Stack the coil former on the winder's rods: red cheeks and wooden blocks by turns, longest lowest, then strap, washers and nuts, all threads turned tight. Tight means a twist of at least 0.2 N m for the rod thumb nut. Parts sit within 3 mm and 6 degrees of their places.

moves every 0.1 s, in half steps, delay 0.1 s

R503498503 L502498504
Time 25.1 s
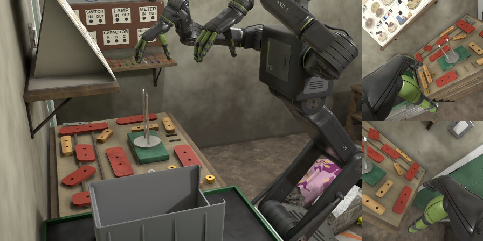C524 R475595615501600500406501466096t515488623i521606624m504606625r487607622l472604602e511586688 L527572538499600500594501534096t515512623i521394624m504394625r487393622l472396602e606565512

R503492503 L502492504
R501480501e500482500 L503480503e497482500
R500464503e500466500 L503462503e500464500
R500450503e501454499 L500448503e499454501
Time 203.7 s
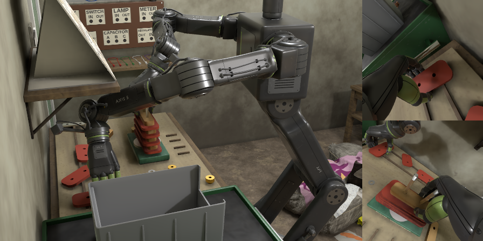C524 R470623553505599485409498459026t517526624i521568626m504566625r488565622l472574609e485566647 L447650474500600500469500595052t515486624i521419625m504419625r487419622l473418610e511575489

hold
Lt501488498m500503499
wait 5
Rt500514496i500492498m500496498r500498499 L506482505500502500500
Rt501500500i500499500m500499500r500499500 L508468510500506500500
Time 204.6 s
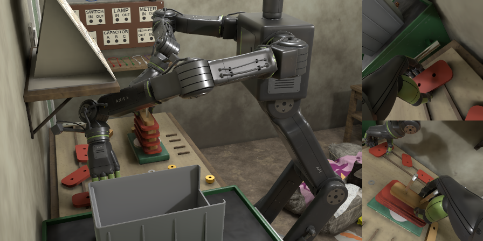C524 R470623553505599485409498459026t517526624i521568626m504567625r488565622l472574609e485566647 L447650474500600500469500595051t515485624i521419626m504419625r487419622l473415610e511574488

Rt500498500i500502500m500502500r500502500l500502500 L512462519500514500500e511466485
R502496504t500496500i500504500m500504500r500505500l500505500 L517464529500520500500e515462481
R499482513t499492500i500509500m500510500r501508500l500508500 L523468540500526500500e515462481
R497468524t498493500r500511500l500505500 L524470548500532500500e520466478
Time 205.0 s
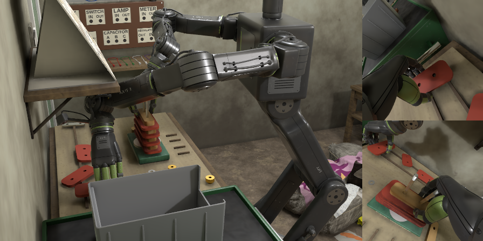C524 R470623553505599485409498459031t517523624i521570626m504569625r487567622l472576609e485566647 L449644478500600500478500598051t515485624i521419626m504419625r487419622l473415610e514568484

R496466540501504501500t498496500i500504500m500505500r500508500l501500500 L525470553500536500500e517470481
R497472554503506503500l500498500 L524468551500536500500
R505490572507510501500 L524468551501536499500
R509504586507512501500t500501500 L523464553501536499500
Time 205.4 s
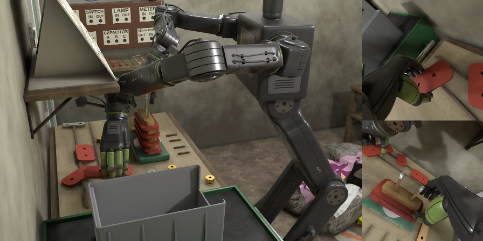C524 R469617561504599486408498461045t515517624i521577626m504576625r488577622l473579609e487562654 L454638488500600499503501600051t515485624i521419626m504419625r487419622l473415610e518561480

R512516594507514501500e522502565 L520462553500536500500
R516524598507516501500e526502567 L518458554500536500500
R518528600509516502500 L517454553500538500500
R521530597510516501500 L518454551499538499500
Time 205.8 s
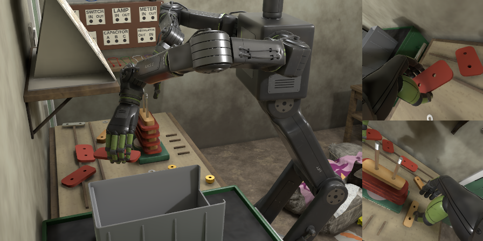C524 R472621583501600492404499473044t515517624i521577626m504576625r488577622l472579609e493563672 L459629501500600499534501594051t515485624i521419626m504419625r487419622l473415610e522553477

R519530590508514500500 L515452552500536500500
R517528580508512500500 L515448552501536499500
R515522564507510501500e526506540 L515446552501536499500e513466504
R512514546507508501500 L514446550500536500500
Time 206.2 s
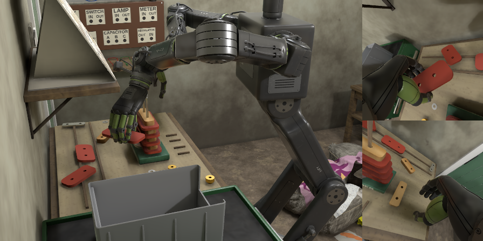C524 R475627600500600497402500481044t515517624i521577626m504576625r488577622l472579609e499566682 L462620510500600499556501583051t515485624i521419626m504419625r487419622l473415610e524549476

R507506525 L514446550500536500500
L514446550500536500500
R501498499 L511446550500538500500
L513446552500538500500
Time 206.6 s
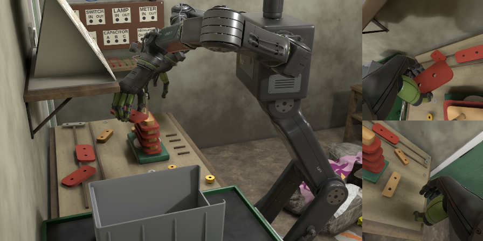C524 R476629607500600500401500485044t515517624i521577626m504576625r488577622l472579609e502566686 L465608523500600498578501562051t515485624i521419626m504419625r487419622l473415610e528541477

L514448550500536500500
L512452549501534501500e507478507
L509464541501528499500
L507476531500522500500
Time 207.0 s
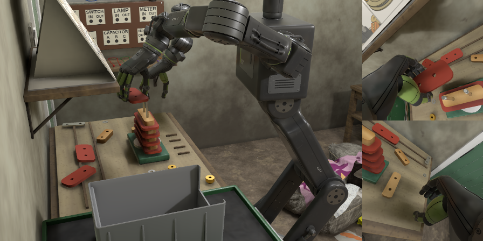C524 R476629607500600500401500485044t515517624i521577626m504576625r488577622l472579609e502566686 L467597533499600498592502540051t515485624i521419626m504419625r487419622l473415610e529537478

L505494521500516500500
L505506512501510501500
L504508504
hold
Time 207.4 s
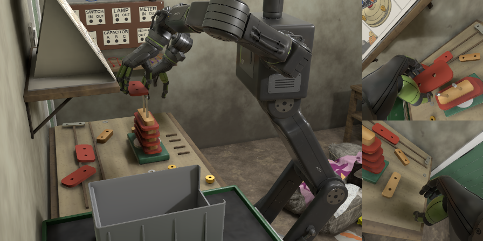C524 R476629607500600500401500485044t515517624i521577626m504576625r488577622l472579609e502566686 L467597537499600498595502530051t515485624i521419626m504419625r487419622l473415610e529537478

hold
L503498500
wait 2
R501498499 L501498499
hold
R503498497
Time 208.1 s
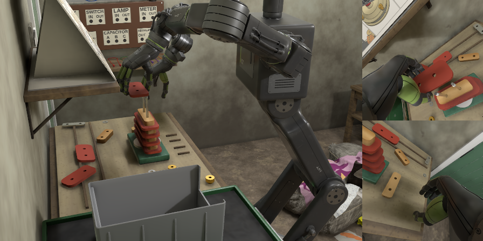C524 R476629606500600500401500485044t515517624i521577626m504576625r488577622l472579609e502566686 L468597537499600498595502530051t515485624i521419626m504419625r487419622l473415610e529538478

hold
hold
hold
L509498508
L516500518
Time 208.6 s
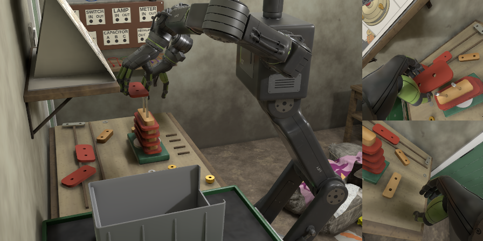C524 R476629606500600500401500485044t515517624i521577626m504576625r488577622l472579609e501566686 L468597538499600498595502530051t515485624i521419626m504419625r487419622l473415610e529538478

L521502527501500499500
L523504529
L521506527503502500500
L517508520
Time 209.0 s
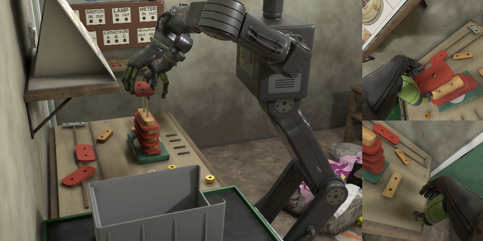C524 R476629606500600500401500485044t515517624i521577626m504576625r488577622l472579609e501566686 L472599543500600499595501530051t515485624i521419626m504419625r487419622l473415610e527537481

L512508511
L507506504
L503506500
L503508500
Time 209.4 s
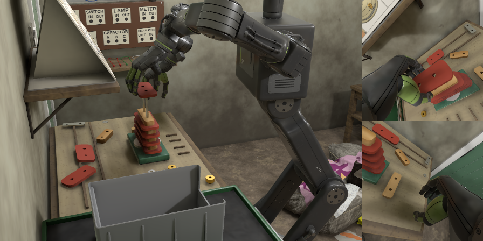C524 R476629606500600500401500485044t515517624i521577626m504576625r488577622l472579609e501566686 L473601545499600500596501529051t515485624i521419626m504419625r487419622l473415610e526537482

L503510500
L503514500e496502504
L503516500
L503516500
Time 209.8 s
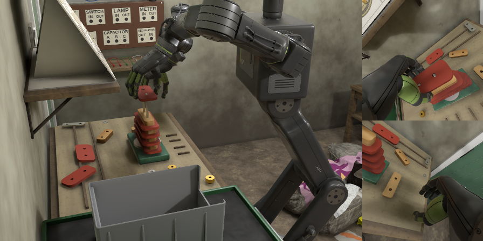C524 R476629606500600500401500485044t515517624i521577626m504576625r488577622l472579609e501566686 L473604545499600500596501529051t515485624i521419626m504419625r487419622l473415610e525538482

L503512500
hold
hold
hold
L501506499
